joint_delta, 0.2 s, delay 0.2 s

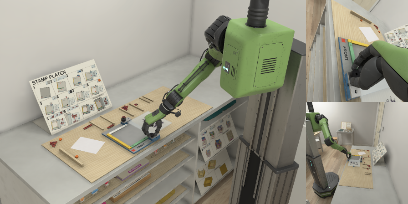R joints -42 44 94 -18 48, 241 -430 52, 1 -8 -100, 99 -16 2, 18, tips 15 30 124, 24 63 126, 7 65 125, -10 40 64. Torso joints 899. Base. Camera 803 946 1067, -33 -81 -49, -93 37 2

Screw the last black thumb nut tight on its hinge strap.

R553460551199880484t502516495i498490497m499490496r500500496 B500500500
